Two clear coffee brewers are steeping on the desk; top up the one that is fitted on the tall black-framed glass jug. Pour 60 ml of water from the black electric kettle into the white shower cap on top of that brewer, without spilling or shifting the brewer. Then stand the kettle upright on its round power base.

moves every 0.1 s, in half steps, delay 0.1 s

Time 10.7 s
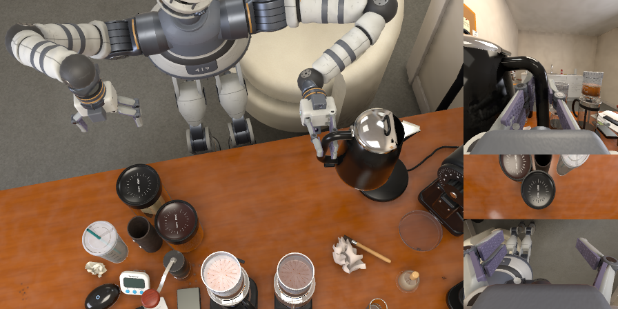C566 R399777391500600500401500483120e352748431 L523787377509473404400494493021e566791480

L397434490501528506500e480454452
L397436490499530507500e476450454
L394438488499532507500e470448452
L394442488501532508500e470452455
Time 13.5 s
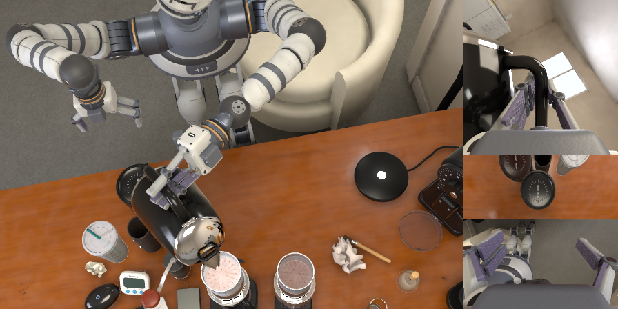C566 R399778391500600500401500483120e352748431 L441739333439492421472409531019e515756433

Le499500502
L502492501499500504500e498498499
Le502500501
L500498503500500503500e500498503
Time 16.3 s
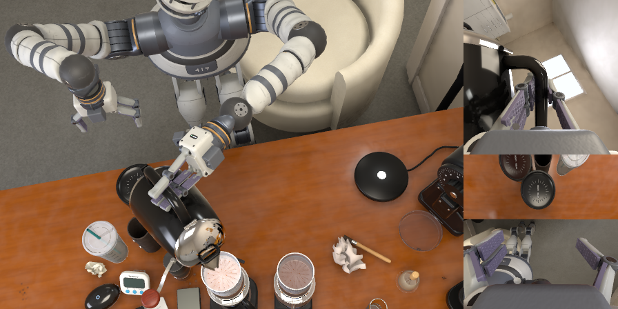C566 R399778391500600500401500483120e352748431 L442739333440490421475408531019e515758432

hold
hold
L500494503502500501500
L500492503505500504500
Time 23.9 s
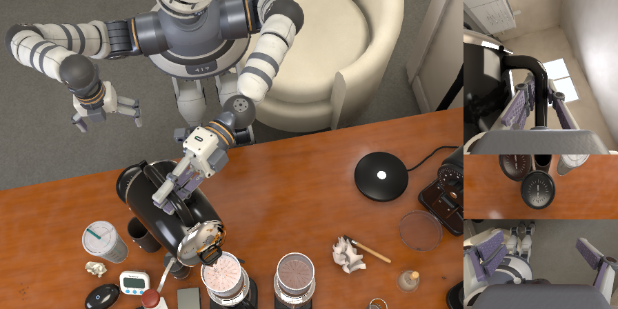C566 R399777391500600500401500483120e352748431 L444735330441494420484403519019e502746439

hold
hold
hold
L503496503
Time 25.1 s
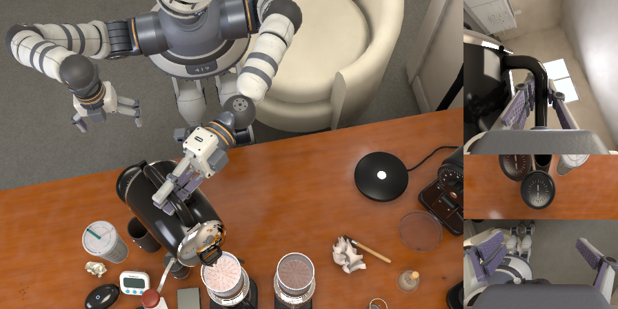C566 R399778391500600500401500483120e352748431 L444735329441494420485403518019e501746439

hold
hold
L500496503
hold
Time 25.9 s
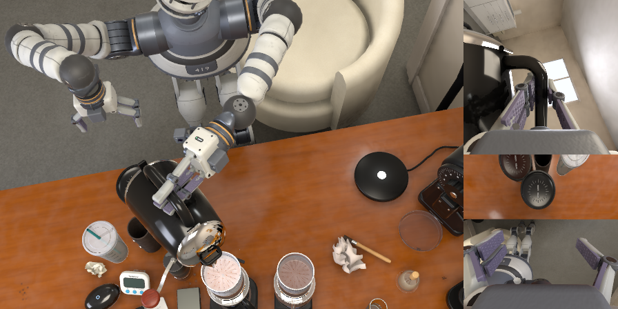C566 R399778391500600500401500483120e352748431 L445735329441494420486403518019e501746439

hold
hold
L499496502503500503500
hold
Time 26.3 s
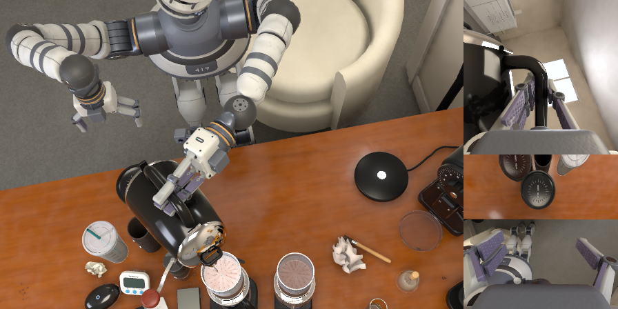C566 R399778391500600500401500483120e352748431 L445734329441495420486402517019e500746439

hold
hold
hold
L500494503
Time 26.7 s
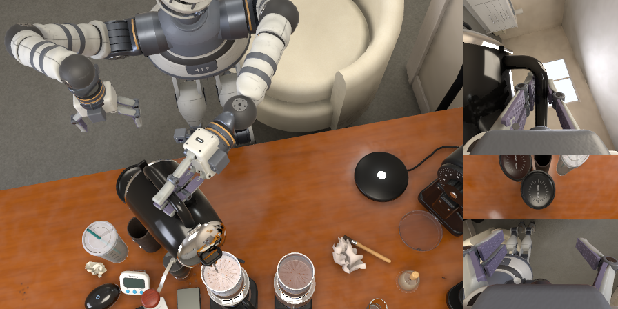C566 R399778391500600500401500483120e352748431 L445734329441495420486402517019e500746439

hold
hold
hold
L502496501502500504500
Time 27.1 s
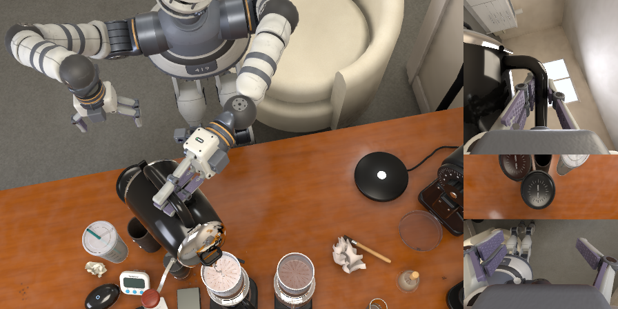C566 R399778391500600500401500483120e352748431 L445734329441495420486402517019e500746439

hold
hold
hold
hold
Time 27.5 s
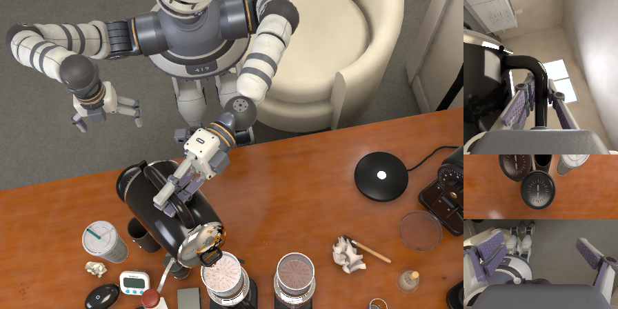C566 R399778391500600500401500483120e352748431 L445734328441494420487402517019e500746439

hold
hold
L500494503503500503500
hold
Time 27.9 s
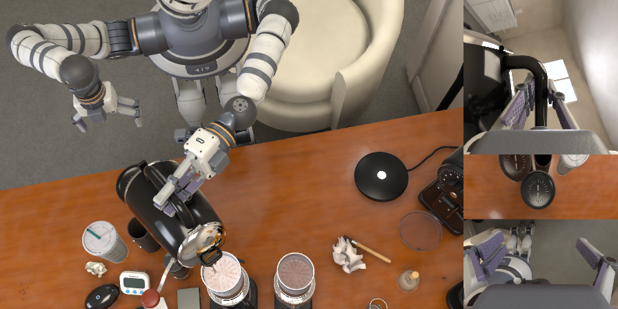C566 R399778391500600500401500483120e352748431 L445734328441495420487402516019e499746439

L502494501
hold
hold
L500494503
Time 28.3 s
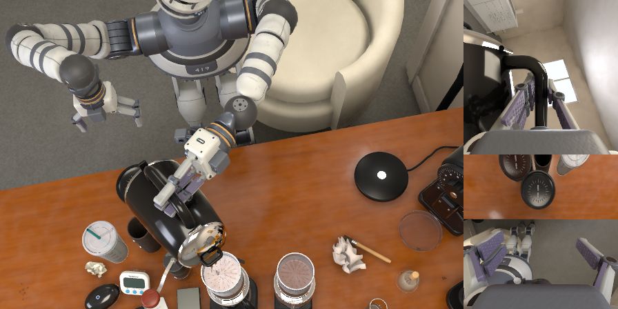C566 R399778391500600500401500483120e352748431 L445734328441495419487402516019e499746439

hold
L499496504
hold
L498498506500500500500
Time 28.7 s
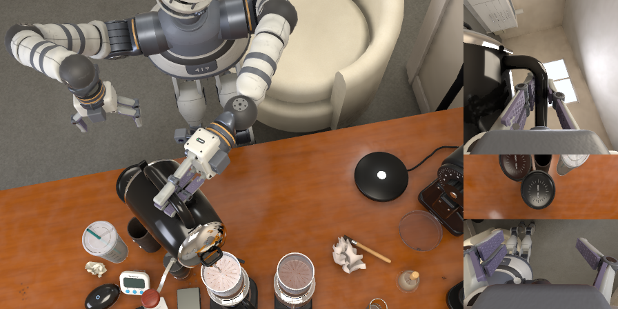C566 R399777391500600500401500483120e352748431 L445734328441495419487402516019e499746439

L491506514495500496500
L481516523488500493500
L475526531488502490500
L478526533486504489500
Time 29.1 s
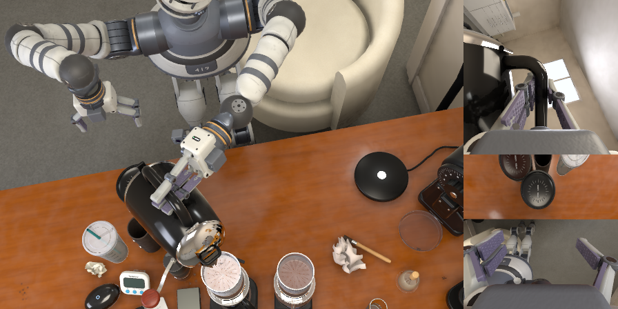C566 R399778391500600500401500483120e352748431 L442737331442493419481404523019e508750436

L487510528489504494500
hold
L495492512499504502500
hold
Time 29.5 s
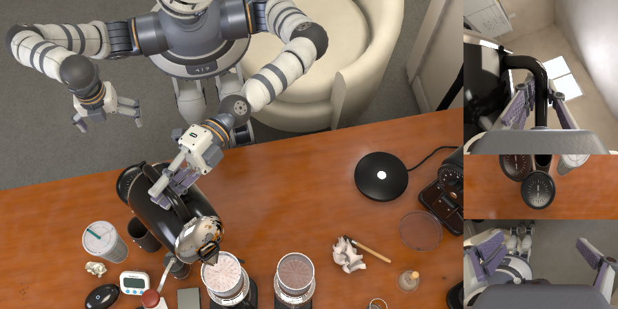C566 R399777391500600500401500483120e352748431 L441739334441491420478406527019e516759432

hold
hold
hold
L499494504
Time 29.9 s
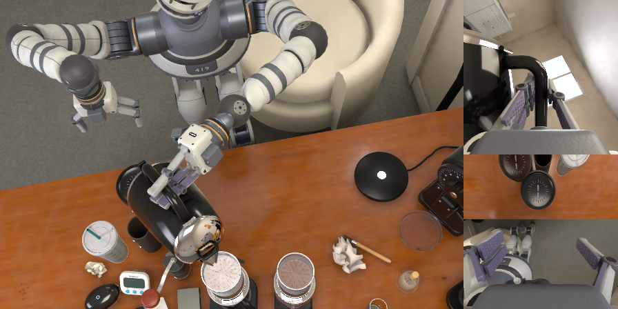C566 R399778391500600500401500483120e352748431 L441739334440491420477407527019e516759432

L496494505
hold
L497496503499500502500
hold
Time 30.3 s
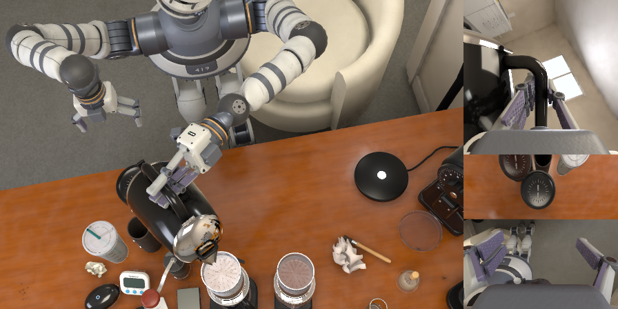C566 R399777391500600500401500483120e352748431 L440738334440491420477407528019e516759432

hold
hold
hold
hold
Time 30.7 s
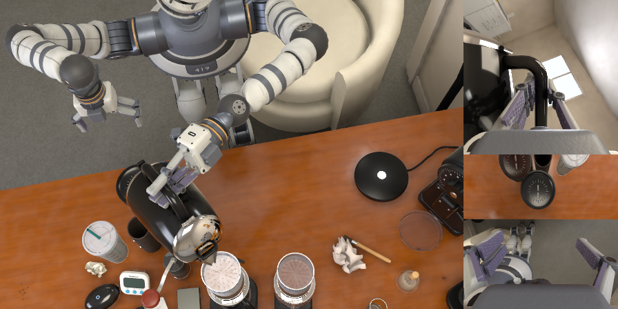C566 R399777391500600500401500483120e352748431 L441739334440490420478407528019e517760431

hold
hold
hold
hold
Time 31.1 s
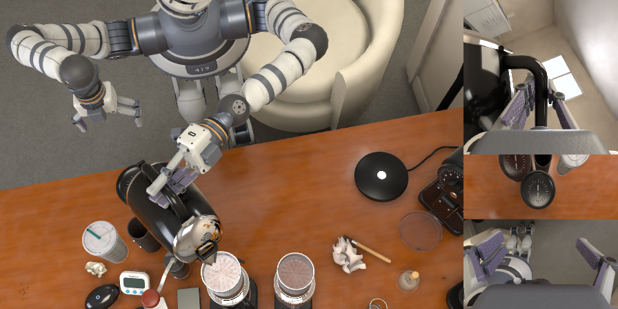C566 R399777391500600500401500483120e352748431 L441739334440490420478407528019e517760431

hold
hold
hold
hold
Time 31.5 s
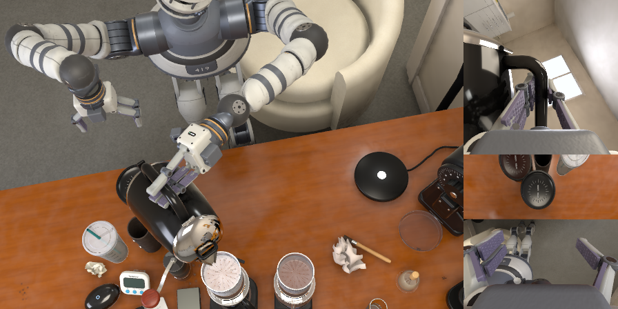C566 R399778391500600500401500483120e352748431 L441739334440490420478407528019e516760431

hold
hold
hold
hold
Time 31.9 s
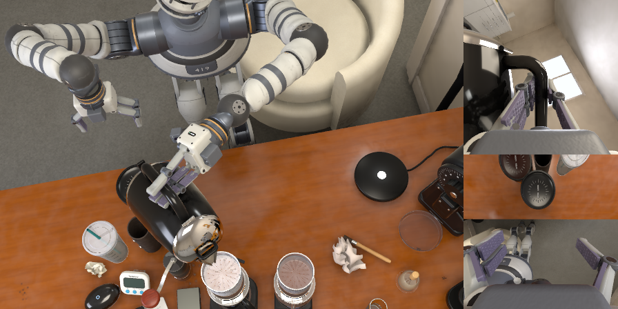C566 R399778391500600500401500483120e352748431 L441739334440490420478407528019e516760431

hold
hold
hold
hold
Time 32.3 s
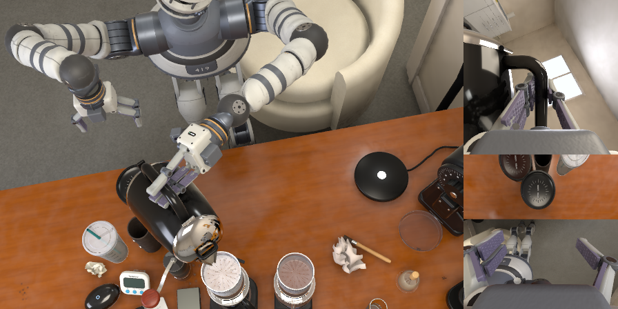C566 R399778391500600500401500483120e352748431 L441739334440490420478407528019e516760431

hold
hold
hold
hold
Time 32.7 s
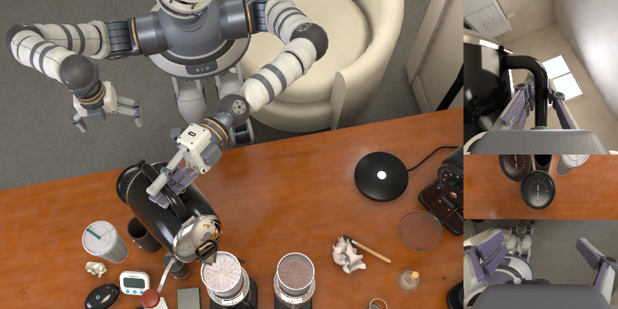C566 R399778391500600500401500483120e352748431 L441739334440490420478407528019e516760431

hold
hold
hold
hold
